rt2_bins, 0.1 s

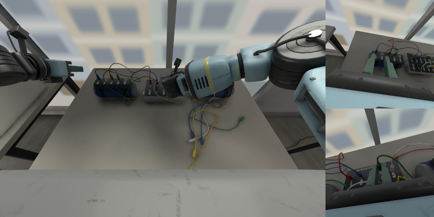R 673 -48 918, 87 -4 -49, -4 -100 1, 12. L 567 345 1046, 81 -8 -58, -9 -100 0, 25. Base. Head 0 54. Camera 187 0 1302, 59 0 -81, 0 -100 0

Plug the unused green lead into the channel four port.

0 128 128 123 128 128 128 255 128 128 128 128 128 128 196 128 128 128 128 128
